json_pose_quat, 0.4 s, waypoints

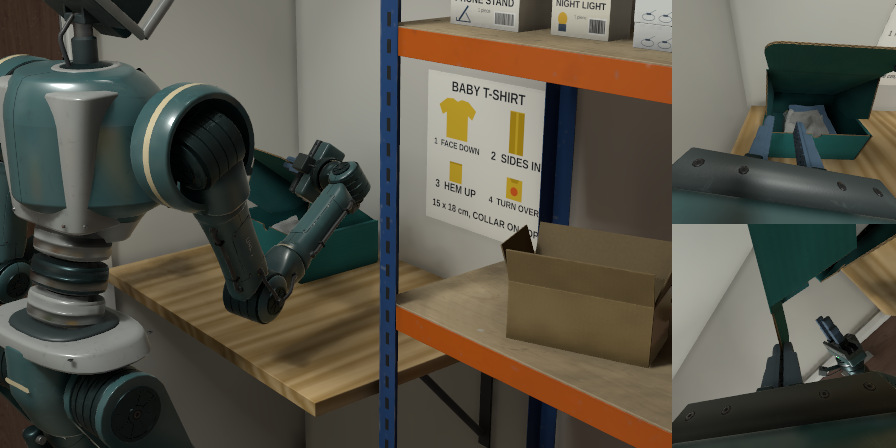R 524 55 245, 29 96 -6, -60 13 -79, 2. L 491 237 172, 95 -20 -23, -25 -95 -17, 28. Base. Camera -862 -1271 754, 71 63 -31, 66 -76 -1
{"right": {"position": [0.524, 0.055, 0.245], "rotation": [0.676, -0.646, 0.332, 0.124], "gripper": 0.002}, "left": {"position": [0.491, 0.237, 0.172], "rotation": [0.009, 0.770, -0.153, 0.619], "gripper": 0.028}, "base": [0.000, 0.000, 0.000]}

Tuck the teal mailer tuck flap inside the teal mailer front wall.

{"right": {"position": [0.524, 0.053, 0.245], "rotation": [0.674, -0.645, 0.337, 0.126], "gripper": 0.004}, "left": {"position": [0.467, 0.225, 0.176], "rotation": [-0.032, 0.769, -0.211, 0.603]}}
